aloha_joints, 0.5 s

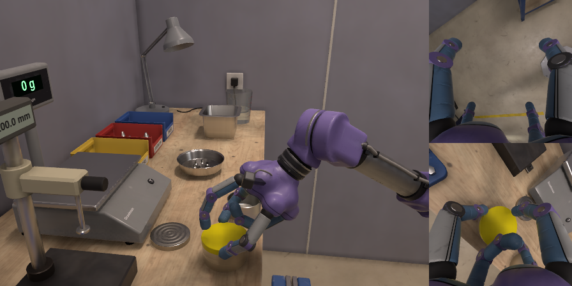R joints 25 8 96 34 -98 125, 753 -323 62, 63 -6 -77, -9 -100 0, 89, tips 0 -49 180, 45 0 179, -2 60 179, 26 0 113. L joints 11 119 130 -102 83 -65, 461 412 299, 31 11 -94, 17 -98 -6, 195, tips 0 110 179, 110 0 179, 0 -110 179, -110 0 179. Camera 830 228 474, -9 -93 -37, -99 10 -1
[0.191, 2.070, 2.275, -1.775, 1.454, -1.138, 1.00, 0.000, 0.110, 0.179, 0.110, 0.000, 0.179, 0.000, -0.110, 0.179, -0.110, 0.000, 0.179, 0.434, 0.135, 1.669, 0.594, -1.705, 2.186, 0.45, 0.000, -0.049, 0.180, 0.045, 0.000, 0.179, -0.002, 0.060, 0.179, 0.026, 0.000, 0.113]

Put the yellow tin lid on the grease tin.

[0.191, 2.070, 2.275, -1.774, 1.453, -1.138, 1.00, 0.000, 0.110, 0.179, 0.110, 0.000, 0.179, 0.000, -0.110, 0.179, -0.110, 0.000, 0.179, 0.394, 0.135, 1.688, 0.550, -1.616, 2.153, 0.38, 0.000, -0.041, 0.178, 0.045, 0.000, 0.179, -0.001, 0.046, 0.177, 0.026, 0.000, 0.113]
